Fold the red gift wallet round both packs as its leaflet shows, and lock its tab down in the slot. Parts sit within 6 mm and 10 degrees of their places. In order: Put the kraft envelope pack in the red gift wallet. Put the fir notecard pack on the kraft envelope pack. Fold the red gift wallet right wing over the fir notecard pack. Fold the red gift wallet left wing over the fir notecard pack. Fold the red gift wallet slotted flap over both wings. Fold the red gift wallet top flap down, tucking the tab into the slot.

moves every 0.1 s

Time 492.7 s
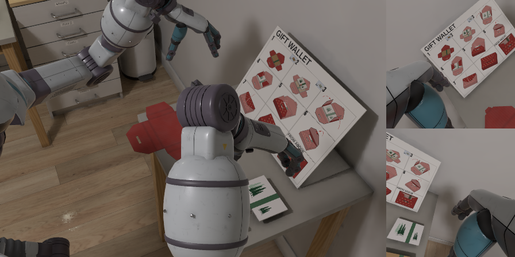C547 R534674383501600500598499518119t521486652i530630654m506630655e496692290 L499692509500600500402500481119t521514652i530370654m506370654e411727535

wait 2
R500501500
Re499499499 L500501500e497499500
Re498498498 Le495498499
Re497496497 Le494497499
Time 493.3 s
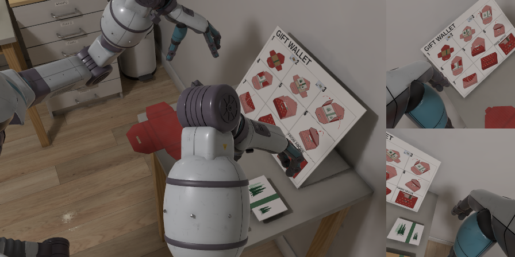C547 R534674383501600500598499518119t521486652i530630654m506630655e496692290 L499692509500600500402500481119t521514652i530370654m506370654e410726535

Re496496497 Le494497499
Re496496496 Le493496499
Re495495496 Le492495499
R500501500e495495496 L500501500e491495498
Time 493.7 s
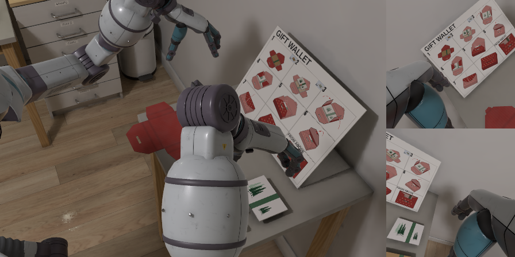C547 R534675383501600500598499518119t521486652i530630654m506630655e494690288 L499692509500600500402500481119t521514652i530370654m506370654e408725535

Re494494495 Le490494498
Re494493495 Le489493498
Re493492494 L500501500e488492498
Re493492494 Le487492497
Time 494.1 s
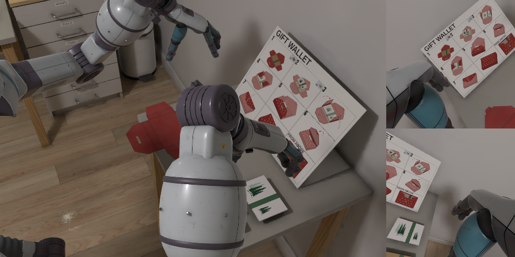C547 R534675383501600500598499518119t521486652i530630654m506630655e492687286 L499692509500600500402500481119t521514652i530370654m506370654e403722534

Re492491494 Le487491497
Re492490494 L500501500e486491497
R500501500e492490493 L500501500e486490497
R500501500e492489493 Le486490497
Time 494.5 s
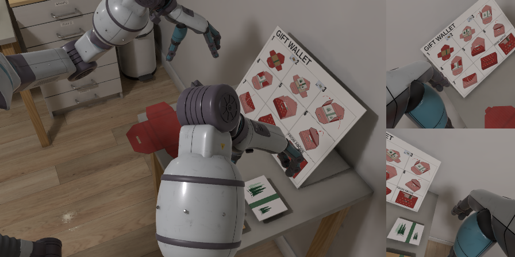C547 R534675383501600500598499518119t521486652i530630654m506630655e489683284 L499693509500600500402500481119t521514652i530370654m506370654e398718533

Re491490494 Le487490497
Re491489494 L500501500e487489496
R500501500e491489494 L500501500e486488496
Re490488494 Le486488496
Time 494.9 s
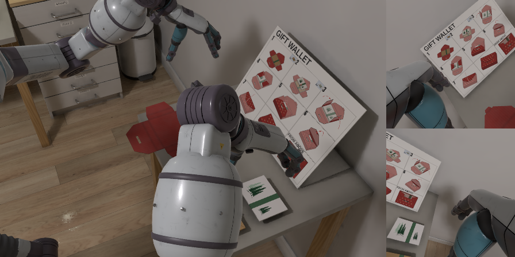C547 R534675383501600500598499518119t521486652i530630654m506630655e485679281 L499693509500600500402500481119t521514652i530370654m506370654e393714531

Re490487494 Le486488496
Re490486494 Le486487495
Re489486494 Le486486495
Re489485494 Le486486494
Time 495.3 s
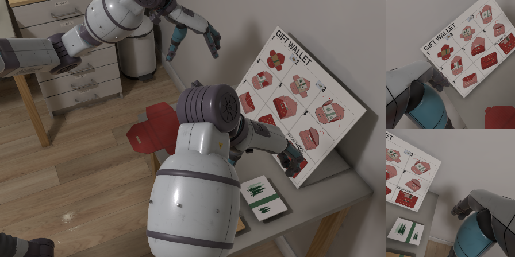C547 R534675383501600500598499519119t521486652i530630654m506630655e481673279 L499693509500600500402500481119t521514652i530370654m506370654e388709529

Re488484494 Le486486494
Re488483494 Le486485494
Re487483495 Le486484494
Re487483495 Le486484493
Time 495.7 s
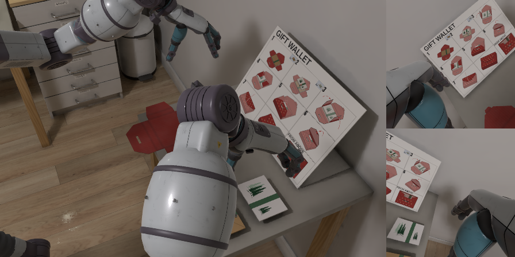C547 R534675383501600500598499519119t521486652i530630654m506630655e477667277 L499693509500600500402500481119t521514652i530370654m506370654e382703527

Re486481495 Le486483493
Re486480496 L499500499e486483492
R499500500e485479496 Le486482492
R499500500e486481497 Le488484492
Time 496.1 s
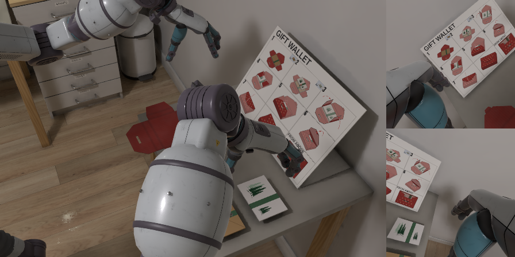C547 R534675383500600500598500519119t521486652i530630654m506630655e471659275 L499693509500600500402500481119t521514652i530370654m506370654e377696523

Re488484498 L500500500e491486494
R500500500e490488499 Le493490495
Re492489499 Le495491496
R500497500e493490499 L501497500e496492496
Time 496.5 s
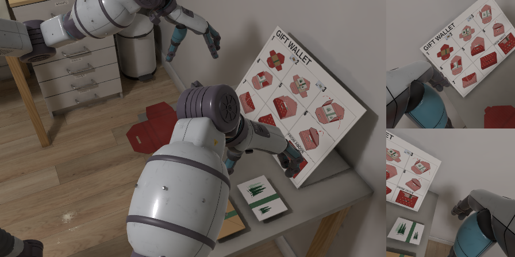C547 R534675383500600500598500519119t521486652i530630654m506630655e467653275 L499693509500600500402500481119t521514652i530370654m506370654e374691521

Re494491499 Le496493497
R500498500
R500498500 L500498500
Re498498500 Le498498499
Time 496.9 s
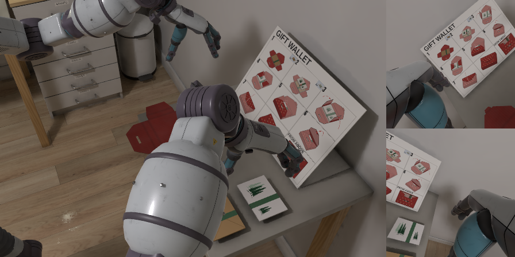C547 R534675383500600500598500519119t521486652i530630654m506630655e466651275 L499692509500600500402500481119t521514652i530370654m506370654e373689520

hold
hold
hold
R500500500
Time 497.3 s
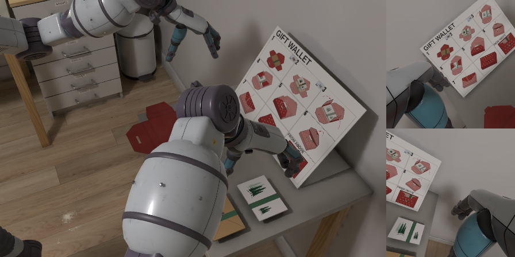C547 R534675383500600500598500519119t521486652i530630654m506630655e465650275 L499693509500600500402500481119t521514652i530370654m506370654e372689520

hold
L500499500
Li498500500m500510500
Li496500500m500537493
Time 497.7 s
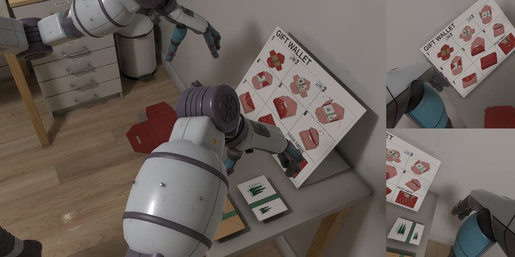C547 R534675383500600500598499519119t521486652i530630654m506630655e465650275 L499693509500600500402500481119t521514652i529370654m506372655e372689520

Li493500499m501564468
Li494500499m502560450
Lm503535449
hold
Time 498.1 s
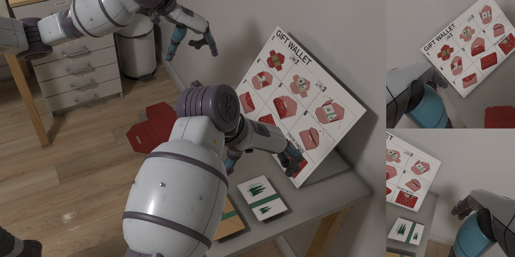C547 R534675383501600500598499519119t521486652i530630654m506630655e465650275 L499692509500600500402500481088t521514652i523371653m507440614e372688520

hold
Lm500500497
hold
R497507502500499500500t500503501i500497501m500497500 L494504500500498500500t500497501i499511502m500500499
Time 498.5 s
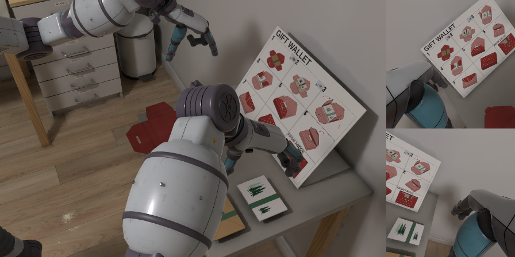C547 R534675383501600500598499519119t521486652i530630654m506630655e465650275 L499692509500600500402500481085t521514652i522371653m508445593e372688520

R493520506500497500500i500498501m500499500 L482513500500496500500t500493501i499514502
R488537511500495500500t500513503i500492502m500495500 L468525499500493500500t500491501i500515501
R484547514500494500500t500502500i500498500m500498500 L458532499500493500500t500490500i500512500
R481552516500494500500t500505501i500498500m500497500e490523501 L454535499500492500500t500490500i500511500
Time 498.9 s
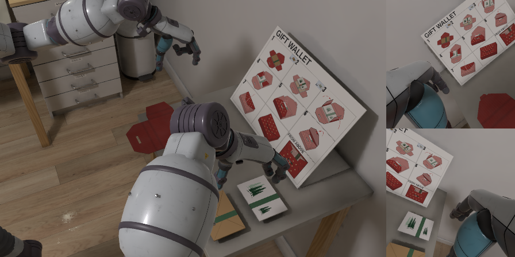C547 R530687387500600500597500524108t521495654i530620656m506626654e462657275 L488701509500600500404500473066t522504653i522388654m508446593e360692520

R481554516500494500500t500495499i500506498e490523502 L453537499500492500500t500489500i500510495
R482555516500494499500i500506498e489523503 L457538498500492500500t500489500i501510490
R482557516500494500500e488525504 L463537498500493500500t500490499i502509485
R484553514501495500500e489523504 L475532499500493500500t501490494i503509486
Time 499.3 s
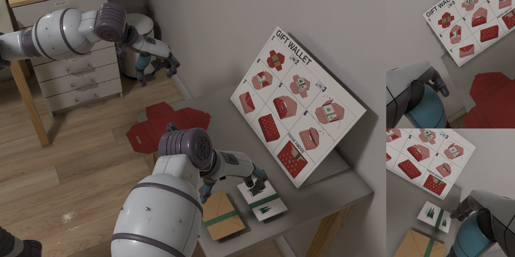C547 R522712394500600500594500533112t521490653i530620656m506625654e458666276 L469717508501600500408501462043t522489653i523405641m508446593e338697516

R487549512501495500500e490521504 L487529500500493501500t501489486i502509491
R491541508500494500500 L497521499500494501500t502489481i502509496
R496532504500494500500 L501510499t501491486
R500520501501496500500 Lt501492493i501505500
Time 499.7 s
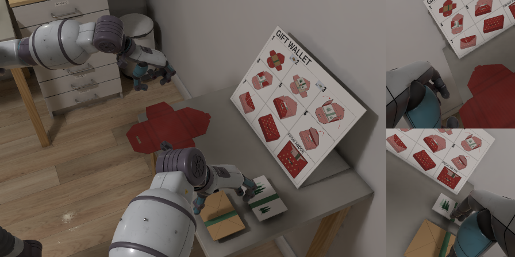C547 R519727396500600500592500540112t521490653i529620656m506625654e455673277 L468724508500600500410500456024t524475634i526415635m508446593e334701512

R500511500501498500500 Lt500491498i500505500
Lt500492500
Lt500497500i500502500
Lt500499500
Lt500499500
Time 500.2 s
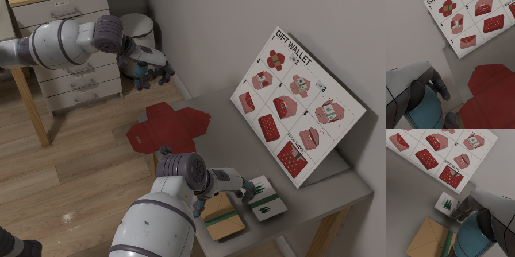C547 R519729397500600500591500541112t521490653i529620656m506625654e454674277 L468724508500600500410500456015t524467633i526419635m508446593e334701512

R500503500 L503502493498500499500t500501500i500501500
R500510499 L509506481495500497500t501496498i501505498m500500498
R500517499 L515511467493500495500t500499500i500501500m500500501
R500520498 L520515456493500494500t500496499i500502499m500500499
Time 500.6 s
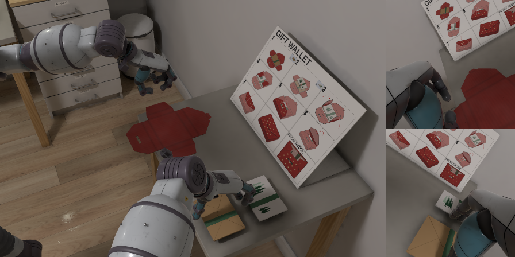C547 R519732396500600500591500541112t521490653i529620656m506625654e453675277 L471726501504600494410501456011t524465632i526422634m508446592e336705508

R500518499 L522520451492500494500t500500501i500497501m500500501
R500515500e498503501 L522525452492501494500i500498501
R500510500 L517531464492501494500
L508534481492500494500
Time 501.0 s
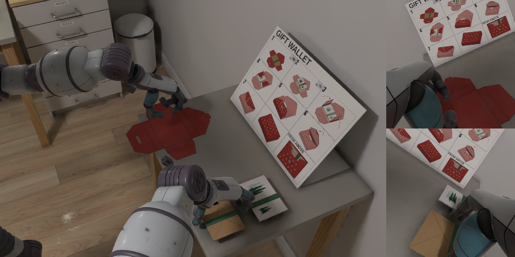C547 R519739396500600500591500541112t521490653i529620656m506625654e452677278 L480736483511598484410503456012t524465633i526419635m508446593e340714495

L501531495494500495500
L499521501497500497500
L500512501
L500508500
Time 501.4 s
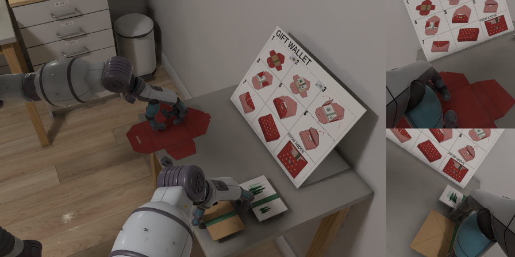C547 R519739396500600500591500541112t521490653i529620656m506625654e452677278 L481745481515597479410505456012t524465633i526419635m508446593e336716491

L500506500
hold
hold
hold
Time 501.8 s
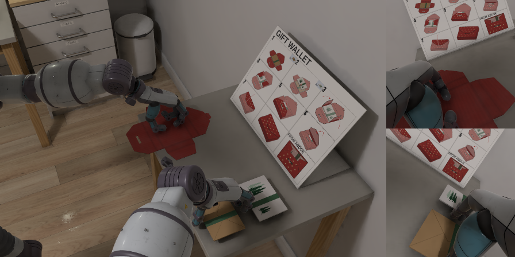C547 R519739396500600500591500541112t521490653i529620656m506625654e452677278 L481746481515597479410505456012t524465633i526419635m508446593e336716490

Rt500503500i500505498m500496500 L502500498
Rt500507500i500501498m500493500 L504500495
Rt500510500i500498498m500490500 L506499492
Rt500510500i500495498m500490500 L507499491
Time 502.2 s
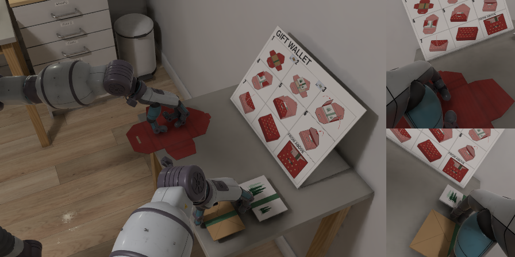C547 R519739396500600500591500541101t521498653i529619655m506618654e452677278 L482746480516597479410505456012t524465633i526419635m508446593e337717489

Rt500510500i500494499m500489500 L508500490
Rt500510500i500492500m500495500 L508500490
Rt500499500m500501500 L508500490
Ri500499500m500501500 L508499491
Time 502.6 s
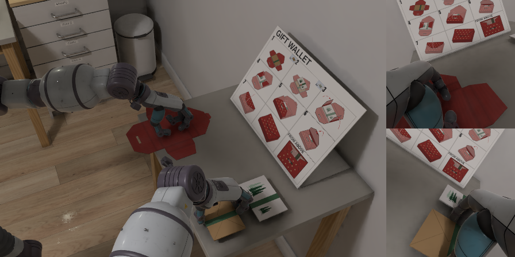C547 R519739396500600500591500541088t522504653i529612655m506612654e452677278 L485746476516597479410505456012t524465633i526419635m508446593e341718487

Rt500504500i500498500m500498500 L507500492
Rt500509500i500497500m500497500 L507500493
L505500494
Rm500497500 L504500495
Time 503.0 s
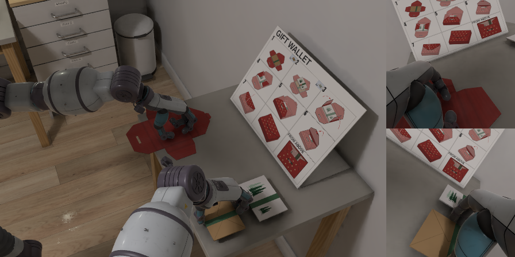C547 R519739396500600500591500541087t521505653i529612654m506612655e452677278 L488746473515597479410505456012t524465633i526419635m508446593e344719485

Ri500496501
hold
hold
hold
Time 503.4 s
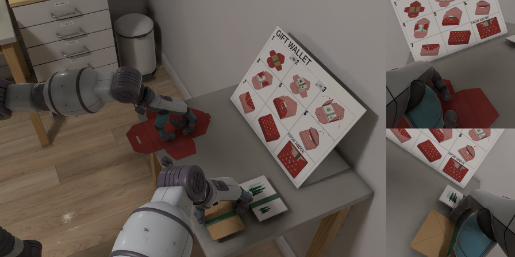C547 R519739396500600500591500541086t521505653i529611655m506612655e452677278 L488746472516597479410505456012t524465633i526419635m508446593e344720485

R500492500 L500496500
R499483504 L500490501
R493479521500499499500 L499480503501500501500
R485484541t500505500i500496499m500496499e513503529 L497474508503500502500
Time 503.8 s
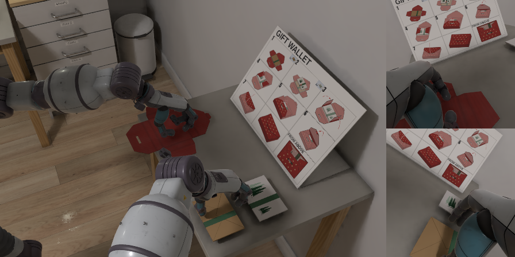C547 R517733401501600501591499542077t522511653i529608655m506609654e453676279 L488741473515597480410505456012t524465633i526419635m508446593e345719486

R479490554t500499500i500502499m500499500 L490473521504500503500
R484494543t500499500i500500499m500497500 L489481525
R491498522i500499500 L493492517
L498499503
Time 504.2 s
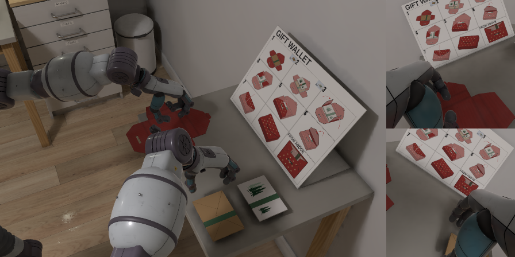C547 R511731415501600500591499542075t522511653i529606654m506606654e457679291 L485735480513598482410504456012t524465633i526419635m508446593e344716492

hold
hold
hold
hold
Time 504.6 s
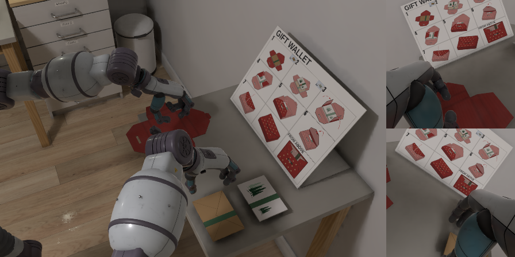C547 R512731414501600500591499542074t522511653i529605655m506606654e457679291 L485735480513598483410504456012t524465633i526419635m508446593e345716492

R502500495t500498500i500502500m500501500 L496503503
R504499488t500495500i500505500m500505500 L492506504499500499500
R506499480t500491500i500508500m500508500 L489511505498500499500
R506498478t500489500i500510500m500510500 L489515505498500499500
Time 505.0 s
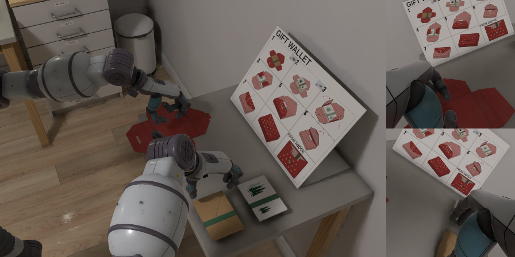C547 R513730409501600500591499542087t521504653i529612655m506612654e456678288 L482738481514597481410504456012t524465633i526419635m508446593e341716492

R507499477t500489500i500511500m500511500 L492518504498500499500
R507500478t500489500i500510500m500511500 L496520503
R508503477499501501500t500492500i500507500m500508500e497492483 L499518501498500499500
R508506478i500504500m500505500 L500515500
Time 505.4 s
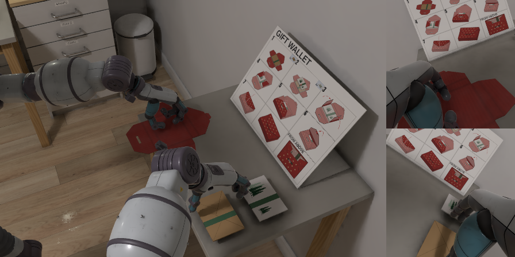C547 R516730400500600500591500541113t521491653i530624655m506624654e454676281 L480745482515597479410504456012t524465633i526419635m508446593e336716491

R506511482 L500511500
R503517488 L500510500
R502519494 L500508500
R501518498 L500507500
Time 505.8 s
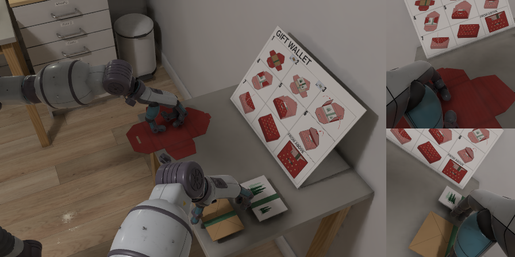C547 R518737396500600500591500541114t521491653i530625655m506625655e452676277 L480748482515597479410504456012t524465633i526419635m508446593e335717490

R500515500
R500512500
R501507500 L501505501
hold
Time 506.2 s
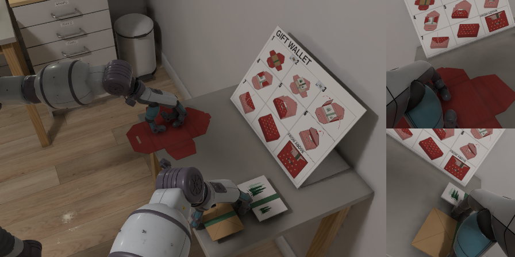C547 R518741396500600500591500541114t521491653i530625655m506625655e451678278 L480748482515597478410504456011t525464632i526419635m508446593e335717490

Lt499501502
hold
hold
Lt498501502
hold
L500505500
Lt498501502
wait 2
Rt500503500i500497500m500497500 L503504498t498502503
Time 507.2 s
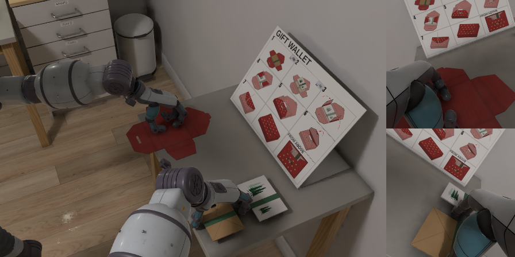C547 R518741396500600500591500541114t521491653i530625655m506625655e451678278 L480748482515597478410504456011t524464633i526419635m508446593e335717490

Rt500507500i500493500m500493500 L505503496
R502500501t500509500i500491500m500490500 L507503493
Rt500510500i500490500m500489500 L508503490
Rt500510500i500490500m500489500 L509503489t501501502
